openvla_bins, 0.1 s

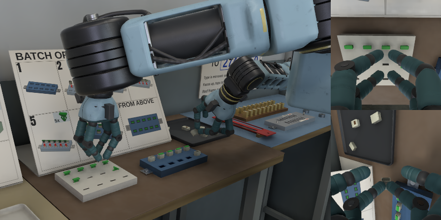R 110 48 1033, -40 62 68, 52 76 -39, 37, tips 19 -26 111, 19 27 111, -19 8 129, -19 -8 128. L -155 96 831, -7 96 27, 73 -13 67, 6, tips 19 11 131, 19 -11 131, -19 -10 131, -19 10 131. Base. Camera 394, 8 -96 -27

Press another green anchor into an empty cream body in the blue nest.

125 128 122 148 108 111 83 128 128 128 128 128 128 128 128 128 128 128 128 128 128 128 128 128 128 13 128 128 128 128 128 128 128 128 128 128 128 128 128 128 128
